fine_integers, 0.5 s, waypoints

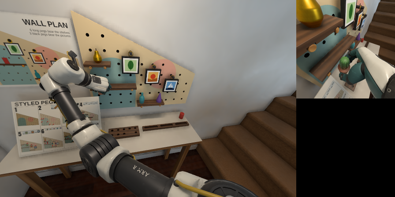R 667 -245 340, 54 -15 -83, -29 -96 -1, 29, tips 15 24 124, 24 69 125, 6 68 125, -10 42 56, -22 42 51. Base. Head -43 28. Camera 121 -63 645, 59 -60 -54, -67 -74 8
66747,-24479,33991,29007,-4388,8892,2917,1528,2392,12404,2350,6864,12513,632,6754,12519,-971,4237,5622,-2185,4152,5130,0,0,0,-7422,4860

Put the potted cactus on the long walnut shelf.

71394,-24700,37316,28872,-3787,9619,1472,1709,4357,11906,2255,5881,12255,609,5819,12207,-982,4220,5634,-2134,4106,5158,-11,-15,5,-7418,4860
